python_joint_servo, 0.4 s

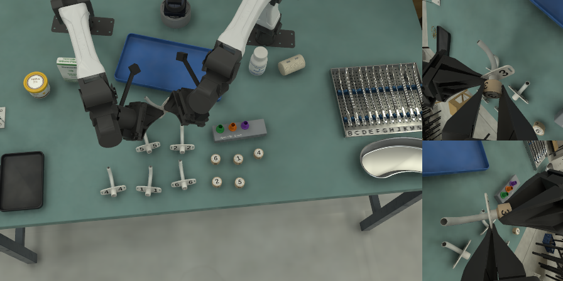R joints 21 38 67 61 44 38, 422 -9 134, -10 73 -67, 23 67 70, 2. L joints 25 17 90 43 65 51, 409 23 144, 23 -58 -78, -25 74 -62, 27. Camera 997 112 1341, -38 2 -92, -5 100 4
right.servo_j([0.367, 0.661, 1.165, 1.070, 0.765, 0.665])
right.gripper.move(0.002)
left.servo_j([0.437, 0.304, 1.564, 0.751, 1.129, 0.896])
left.gripper.move(0.027)

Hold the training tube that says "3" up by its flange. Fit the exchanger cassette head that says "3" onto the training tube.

right.servo_j([0.369, 0.660, 1.166, 1.065, 0.760, 0.664])
right.gripper.move(0.000)
left.servo_j([0.440, 0.303, 1.575, 0.738, 1.126, 0.899])
left.gripper.move(0.017)
